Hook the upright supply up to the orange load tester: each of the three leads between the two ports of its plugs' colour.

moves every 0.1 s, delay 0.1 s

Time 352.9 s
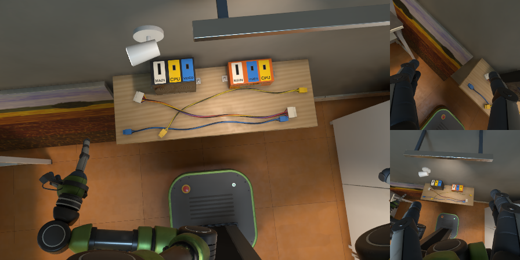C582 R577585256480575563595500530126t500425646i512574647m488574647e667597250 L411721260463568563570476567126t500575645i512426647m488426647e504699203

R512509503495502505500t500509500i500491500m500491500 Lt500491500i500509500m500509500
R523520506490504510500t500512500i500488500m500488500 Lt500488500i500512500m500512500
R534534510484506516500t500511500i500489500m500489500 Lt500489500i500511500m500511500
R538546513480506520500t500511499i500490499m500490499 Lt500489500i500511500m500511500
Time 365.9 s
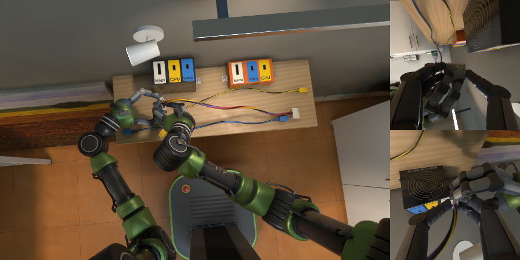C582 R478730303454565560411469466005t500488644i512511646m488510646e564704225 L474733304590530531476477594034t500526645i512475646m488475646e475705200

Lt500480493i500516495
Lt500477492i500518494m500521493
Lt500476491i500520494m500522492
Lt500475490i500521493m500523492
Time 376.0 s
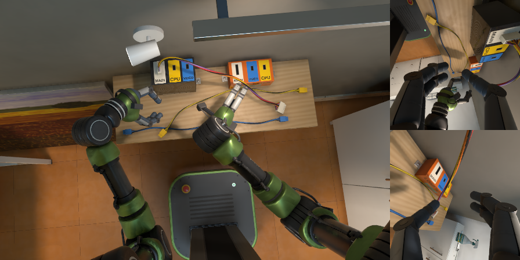C582 R541731311553547571531412535058t500462645i512537647m488537647e578705219 L475721299554584510513480597025t500522646i512480647m488480647e473705200

R555513494505541521500 L530504496501510511500
R552513493505541521500 L533504496502511513500
R550514492505541521500 L535505497503512514500
R547514491505541521500 L538506498504513516500
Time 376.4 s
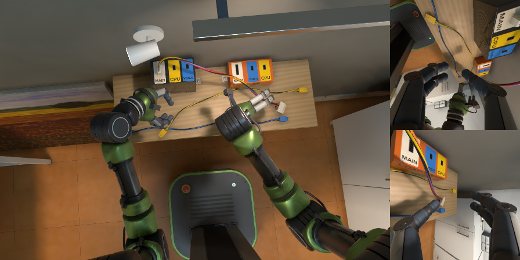C582 R556735309566556549558420513058t500462645i512537647m488537647e580705217 L484723298544589506525482595025t500522646i512480647m488480647e472705199

R545514491505541521500 L540508500505515517500
R543515491504541520500 L543508502506516518500
R541515490504541520500 L546509504508518519500
R538514491505541520500 L551509505510519520500
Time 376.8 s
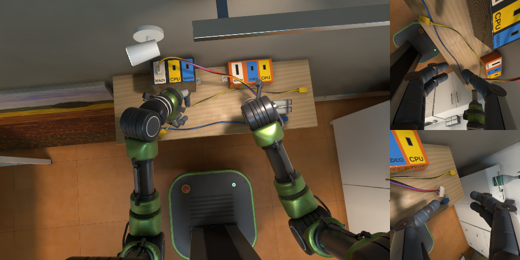C582 R572741305567572517574438474058t500462645i512537647m488537647e582705213 L498726299525597505546484587025t500522646i512480647m488480647e470705200

R536513492506541521500 L554509507513521520500
R534512492506541521500 L559507507515522520500
R534511493506541521500 L563507506516523520500
R533509494507541520500 L567504505518524520500
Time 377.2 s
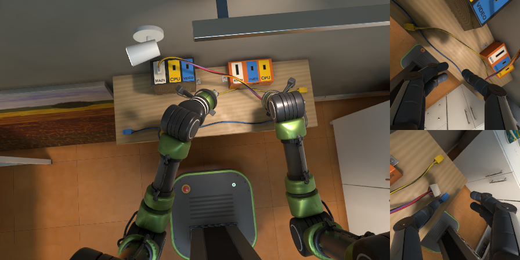C582 R582745303553585497568455442058t500462645i512537647m488537647e582705211 L513729301507599514566485574025t500522646i512480647m488480647e469705203

R532508496507541520500 L569503502519524519500
R532506498508541520500 L572500499520524517500
R532504499509541521500 L573499496520524516500
R533502500510541521500 L574497491520524515500
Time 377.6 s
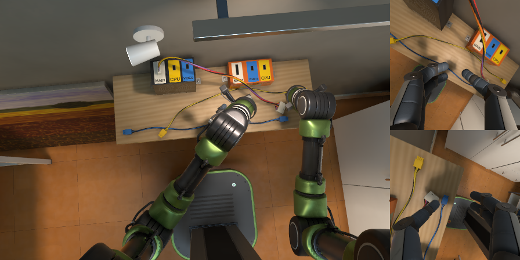C582 R592748301528595485543473414058t500462645i512537647m488537647e580705210 L535729303492594534585489551025t500522646i512480647m488480647e472705209

R534501501510541520500 L574495487520524514500
R535499502510539519500 L571494483519523512500
R534497502510537518500 L566493482517521510500
R532496501510532516500 L556493482515518508500
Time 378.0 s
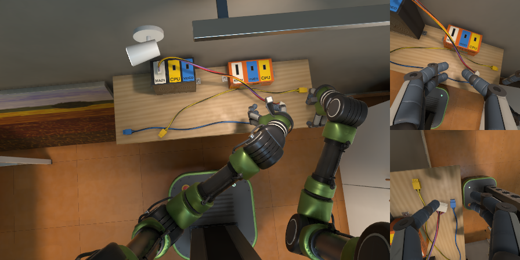C582 R602748302499599489504489401058t500462645i512537647m488537647e578705209 L558728300489582556597495525025t500522646i512480647m488480647e479705214

R528495501509527513500 L545493483512514506500
R519496500506518508500 L529495488508510504500
R510497500504510504500
hold
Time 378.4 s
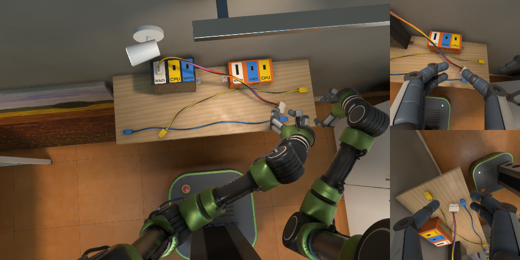C582 R610747303483599500477497403058t500462645i512537647m488537647e577705210 L572726296493574567599500510025t500522646i512480647m488480647e485704215

R500499499 L500499498
L499499498500500499500
hold
hold
hold
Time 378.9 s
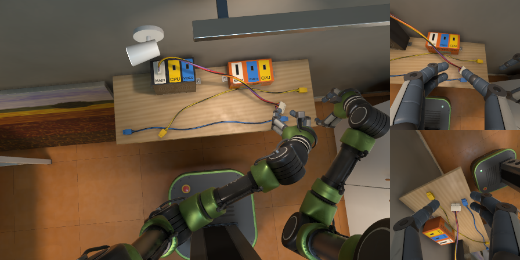C582 R611747303483598502475498403058t500462645i512537647m488537647e576705209 L573726296494573568600500509025t500522646i512480647m488480647e485704215

hold
R498499499 L498499499
R497499499 L497500499
hold
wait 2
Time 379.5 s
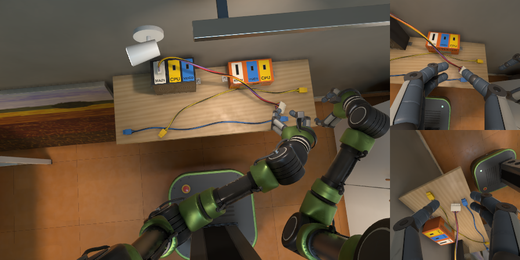C582 R610747303483599502475498403058t500462645i512537647m488537647e576705209 L572726296494573568600500509025t500522646i512480647m488480647e485704215

hold
B501504500
B504516500
B508532500
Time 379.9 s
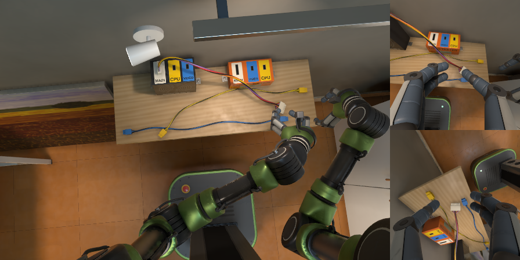C582 R610747303483598502475498403058t500462645i512537647m488537647e576705209 L572726296494573568600500509025t500522646i512480647m488480647e484704215

B512543500
B513546500
B511541500
B507528500
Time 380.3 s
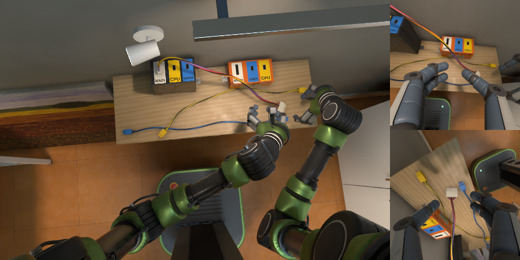C582 R589747306483599502476498403058t500462645i512537647m488537647e559705211 L551726299494573568600499509025t500522646i512480647m488480647e467704217

B503511500
R509502497500500501500
hold
hold
